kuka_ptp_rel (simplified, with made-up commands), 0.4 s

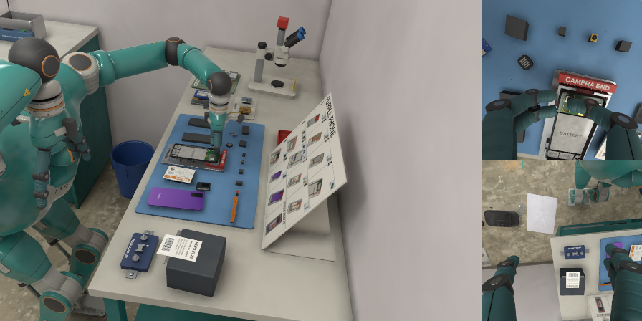R joints 142 95 -61 125 136 -112 -16, 307 -251 275, 0 0 -100, 0 100 0, 126, tips 0 -75 146, 12 74 147, -12 74 147. L joints 101 74 -63 104 -87 93 -24, 520 245 36, 0 1 -100, 21 -98 -1, 14, tips 0 16 130, 12 -15 131, -12 -14 130. Torso joints 361. Base. Camera 694 -777 782, -7 79 -60, 98 15 9

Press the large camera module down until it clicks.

L: PTP_REL {A1 -0.08, A2 -0.13, A3 0.02, A4 -0.19, A5 0.33, A6 0.08, A7 -0.09}
L: GRIP(12.4)
L: SET_index({index_x 0.0, index_y 1.1, index_z -0.5})
